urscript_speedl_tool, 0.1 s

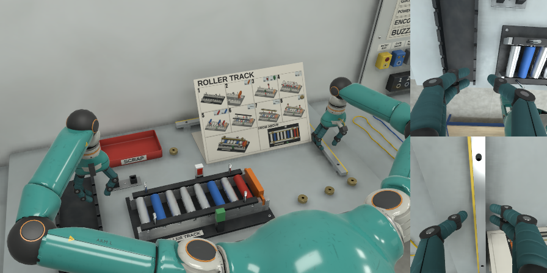R 447 955 1172, 0 100 0, -96 0 -28, 40, tips 0 -29 146, 12 28 147, -12 28 147. L -289 830 800, 0 100 0, 95 0 31, 31, tips 0 25 145, 12 -24 147, -12 -24 147. Base. Camera 1003, 0 62 78, 100 0 0

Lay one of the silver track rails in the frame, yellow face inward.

speedl(in_tool([-0.119, 0.000, 0.020, 0.00, 0.00, 0.00]), a=5) # right
rq_move(174) # right
set_thumb([0.000, 0.000, 0.000]) # right
set_index([0.000, 0.000, 0.000]) # right
set_middle([0.000, 0.000, 0.000]) # right
speedl(in_tool([0.000, 0.000, 0.000, 0.00, 0.00, 0.00]), a=5) # left
rq_move(191) # left
set_thumb([0.000, 0.000, 0.000]) # left
set_index([0.000, 0.000, 0.000]) # left
set_middle([0.000, 0.000, 0.000]) # left
set_base([0.000, 0.000, 0.00])
